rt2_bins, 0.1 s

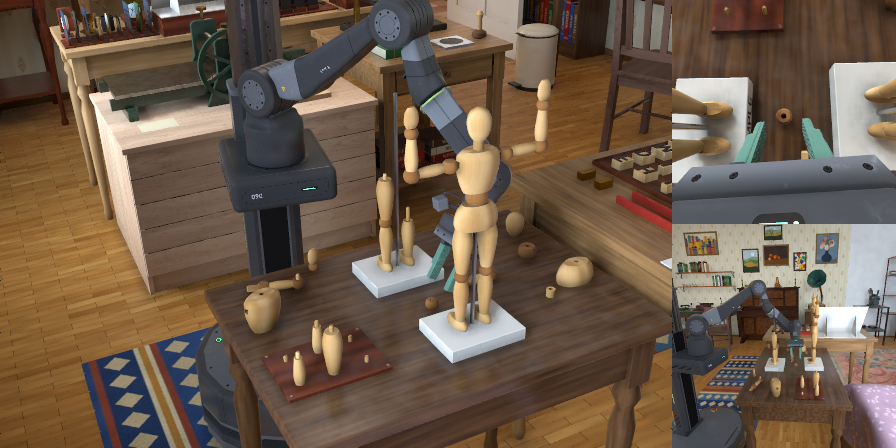R 621 231 798, 13 -49 -86, -97 -26 0, 47. Base. Camera 1894 -256 1638, -87 19 -46, 24 97 -5

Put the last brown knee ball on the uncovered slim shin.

0 128 128 128 128 128 128 147 128 128 128
